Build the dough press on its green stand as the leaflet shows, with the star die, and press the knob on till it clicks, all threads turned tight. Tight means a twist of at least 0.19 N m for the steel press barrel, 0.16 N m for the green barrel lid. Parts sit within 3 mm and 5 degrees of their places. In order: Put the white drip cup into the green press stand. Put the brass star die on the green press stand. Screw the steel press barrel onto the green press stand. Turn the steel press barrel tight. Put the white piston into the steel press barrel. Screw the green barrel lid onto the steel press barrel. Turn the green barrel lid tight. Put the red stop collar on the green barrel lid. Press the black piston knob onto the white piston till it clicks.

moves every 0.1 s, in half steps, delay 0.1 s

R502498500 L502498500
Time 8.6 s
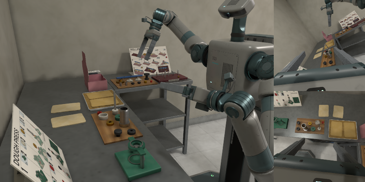C519 R512564577460590482471506596128e567510669 L538572454440507579573544552128e621641404

R502494500 L502496500
R502486500e498486498 L502486500e500488500
R504472500e498472498 L504472500e500474500
R504456500e498456498 L504456500e500458500
R504444500e500446498 L504444500e496448498
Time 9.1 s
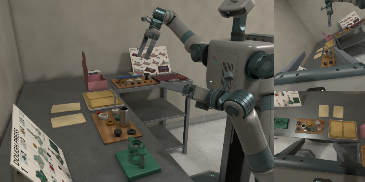C519 R512562577460590482471506596128e567506669 L538570454440507579573544552128e621637404

R502434500e502440496 L502434500e492440494
R502436500e500440496 L502436500e494442496
R502440500e500442498 L502442498e498444498
R504444500e498444498 L504446498e500448502
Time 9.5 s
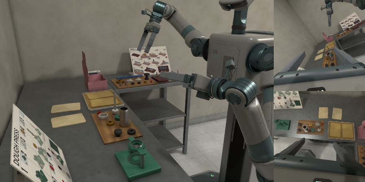C519 R512551577460590482471506596128e567497668 L538559454440507579573544552128e620627403

R504444500e498444498 L504446500e500448502
R504444500e498444498 L504444500e498446500
R502446498e498446498 L502446500e500448502
R502446498e498446498 L502446500e500448500
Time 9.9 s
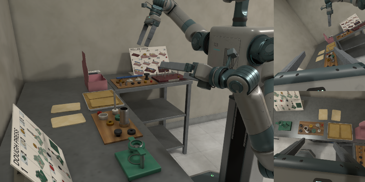C519 R512542577460590482471506596128e567488668 L539551454440507579574544552128e620619403

R502446500e498446498 L502446500e500448500
R502448500e498446500 L502446500e500448502
R504444500e498444500 L502442500e498444500
R504444500e498444498 L504444500e500446502
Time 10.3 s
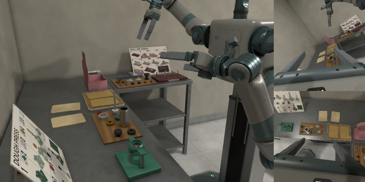C519 R512534577460590482471506596128e567479668 L538542454440507579573544552128e620610403

R504442500e498444498 L504444500e500446500
R502446500e498446498 L504448498e500448502
R502452500e496450500 L502454498e504452506
R502466500e494458500 L502466498e508462508
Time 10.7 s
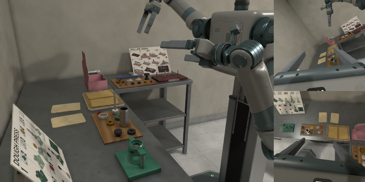C519 R512525577460590482471506596128e567470669 L539533454440507579573544552128e620601403

L502480500
R504492500
hold
hold
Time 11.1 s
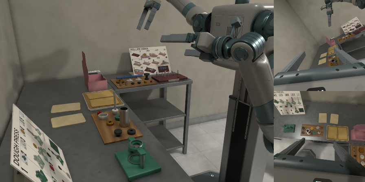C519 R512522577460590482471506596128e567467669 L538530454440507579573544552128e621598404

hold
B501506500
B502517500
B503530500
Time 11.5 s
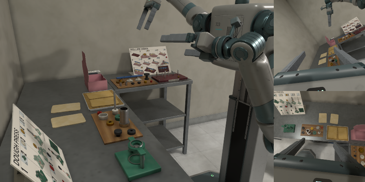C519 R512522577460590482471506596128e567467668 L538530454440507579573544552128e621598403

B504542500
B506552500
B507560500
B507564500
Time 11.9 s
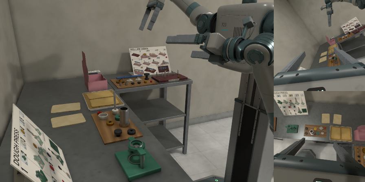C519 R517521558460590482471506596128e573466646 L544530435440507579573544552128e628598381

B507567500
B508567500
B508566500
B507562500
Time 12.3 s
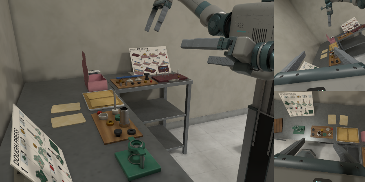C519 R524522531460590482471506596128e580468620 L550530408440507579573544552128e634598355

B506555500
B505546500
B504536500
B502524500
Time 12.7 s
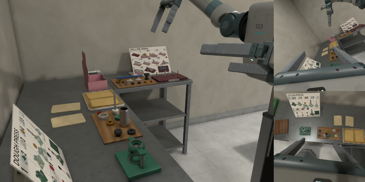C519 R530521508460590483471506596128e585467600 L556530385440507579573543552128e639598335

B501511500
hold
hold
hold
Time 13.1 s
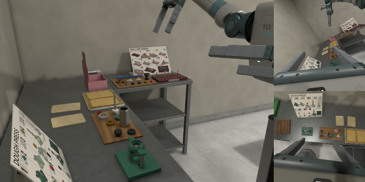C519 R531521505460590483471506596128e586468598 L557530382440507579573544552128e640598332

hold
hold
hold
hold
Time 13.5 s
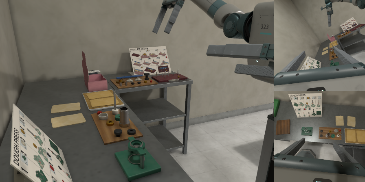C519 R531521506460590482471506596128e586467597 L557530382440507579573544552128e640598332

hold
hold
hold
hold
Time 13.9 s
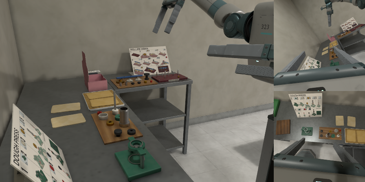C519 R531522506460590482471506596128e586467597 L557530382440507579574544552128e640598332

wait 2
R502498496496500500500
R502498490492498498500e500508504
R501498480482496493500e500516508
R497494468474494491500e501522512
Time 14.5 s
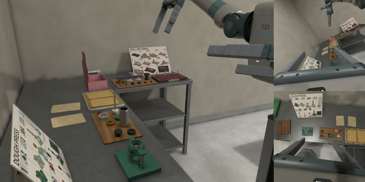C519 R531521505461590481471508595128e585468598 L557530382440507579573544552128e640598332

R494488456462494488500e499536518
R486480447453494486500e499546522
R479466441443492485500e497558524
R467452438433494487500e495568526
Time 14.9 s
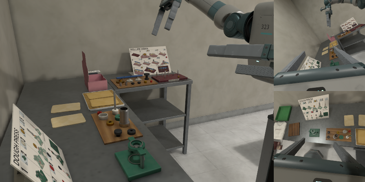C519 R530520499467587463469527591128e586473600 L557530382440507579574544552128e640598332

R451434438424496491500e491578526
R432416445416500494500e491584526
R412402460412506498500e485592521
R387392481408514500500e479600517
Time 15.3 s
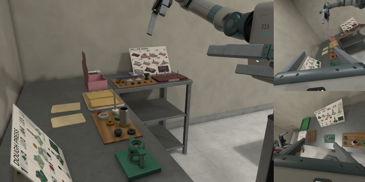C519 R520509488475562426470568567128e584489606 L557530382440507579574544552128e640598332

R362390506408524502500e473602511
R336398533408532502500e468604505
R315414560412542502500
R298440585416550500500
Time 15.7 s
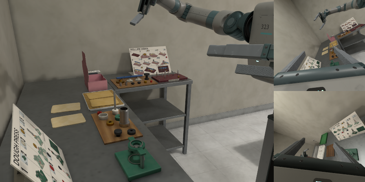C519 R497492489464517408476593527128e579506607 L557530383440507579574544552128e640598332

R289476605424558495500
R284516618434564489500
R290556625445568483500
R302590621455568478500e446576464
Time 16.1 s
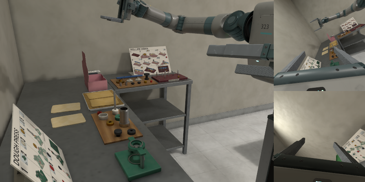C519 R461488506436483425482598492128e571523603 L557530383440507579573544552128e640598332

R321620612467568472500e444562459
R341646599477564467500
R366660584486558463500
R391664567492552464500
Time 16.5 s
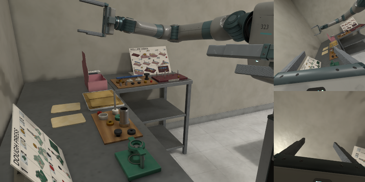C519 R431508524411483457492597478128e562533596 L557530383440507579574544552128e640598332

R414656552498546464500
R434646539502540466500
R453626530505532468500
R469606521505526472500
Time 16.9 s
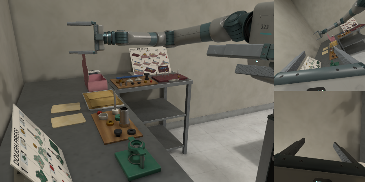C519 R416534533402501481506597476128e554539589 L557530383440507579573544552128e640598332

R479582515505520478500
R490558508503514484500
R496532504502508490500
hold
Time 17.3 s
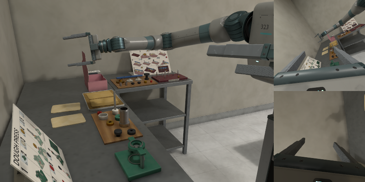C519 R412548536401514492515596478128e551541586 L557530383440507579573544552128e640598332

hold
hold
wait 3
R506494498
hold
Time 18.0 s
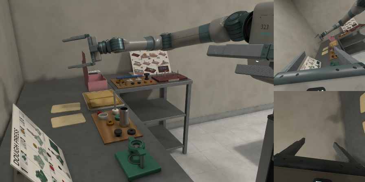C519 R411549536401515493516596478128e551540586 L557530383440507579574544552128e640598332

R506494498
hold
hold
R510516498506504490460
R520538499513508481460
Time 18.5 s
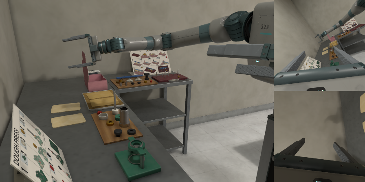C519 R412550536402516493517596478120e551540586 L557530383440507579574544552128e640598332

R530560501519512471460
R536572502524512465481
R538578502526514461500
R540580502526514459500
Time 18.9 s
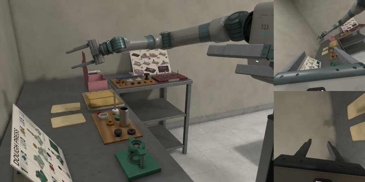C519 R417561536406534503533594488070e549538585 L557530383440507579573544552128e640598332

R540580502526516459500
R542578504526516459500
R542576504526516459500
R544576504526514459500
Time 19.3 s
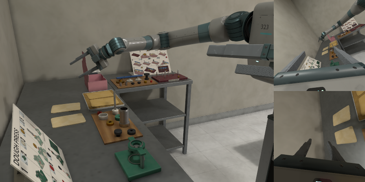C519 R423575537417553517554584498070e545539580 L557530382440507579573544552128e640598332

R544576504526514461500
R544576504526516461500
R544574504526516461500
R544572506526516461500
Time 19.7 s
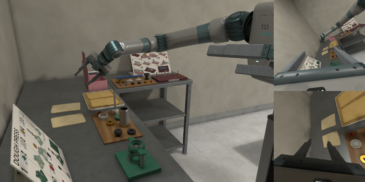C519 R430588538433567532571570504070e539542572 L557530383440507579573544552128e640598332

R546572504528516459500
R546572504528516459500e461518430
R546570504528516461500e459514426
R544568504526516461500e461518422
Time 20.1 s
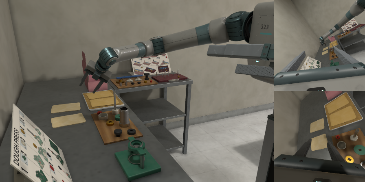C519 R436599538450573546584553506070e535544565 L557530382440507579573544552128e640598332

R546568504528516461500
R546568504526516461500
R546566502528514461500
R546564502528514461500
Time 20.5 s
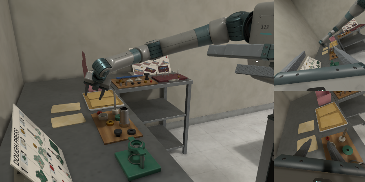C519 R444612540474573563595530504070e528549549 L557530382440507579573544552128e640598332

R546564502528514461500
R546562504528514463500
R542556502524514467500
R536546502521510473500
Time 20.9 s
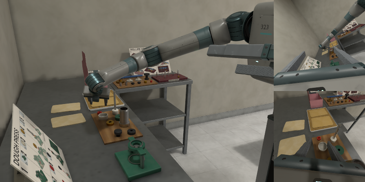C519 R451623540495566575600508499070e524554532 L557530382440507579573544552128e640598332

R524528501513508483500
hold
hold
hold
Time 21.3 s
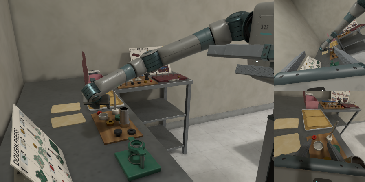C519 R453627540503562579600500496070e524557524 L557530382440507579574544552128e640598332

hold
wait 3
R504498502
hold
hold
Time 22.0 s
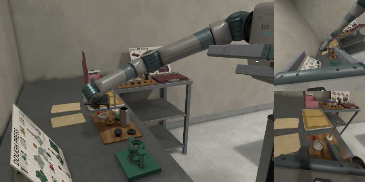C519 R453627540503562579600500496070e524557524 L557530382440507579573544552128e640598332

hold
R504518508
R503538516
R505562524
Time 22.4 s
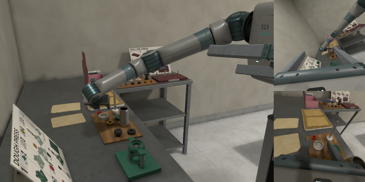C519 R453630541503562579600500496070e524558523 L557530382440507579573544552128e640598332

R505572528500498500500
R503566520
R503550514
R504528504
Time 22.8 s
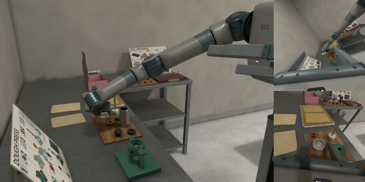C519 R454641545503562579600500497070e526563516 L557530382440507579573544552128e640598332

hold
hold
R504498500500500500500
hold
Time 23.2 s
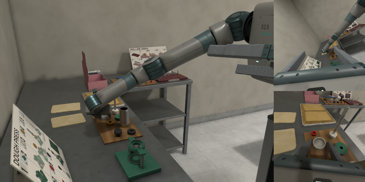C519 R454643545503562579600500497070e526564515 L557530382440507579573544552128e640598332

hold
R504496500
R504496500500500500495
hold
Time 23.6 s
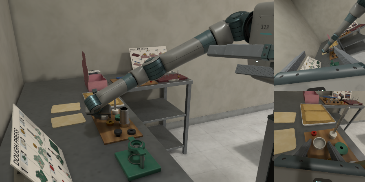C519 R453643545503561579600500497065e526564514 L557530382440507579573544552128e640598332

R504496500500500500495
hold
R504496500500500500495
hold
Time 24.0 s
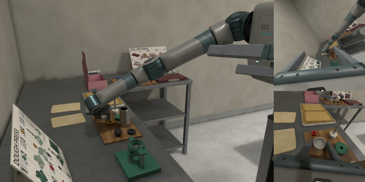C519 R453643545503561579600499497056e526564513 L557530382440507579573544552128e640598332

R504496502500500500495
hold
R504486500498498500500
R504464498494494498500
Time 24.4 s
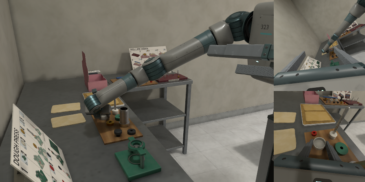C519 R453642545503561579600499497055e526564513 L557530382440507579573544552128e640598332

R507446484488486493500
R510438460484476491500
R515440431480466489500e500464588
R520446405479462487500e499466562
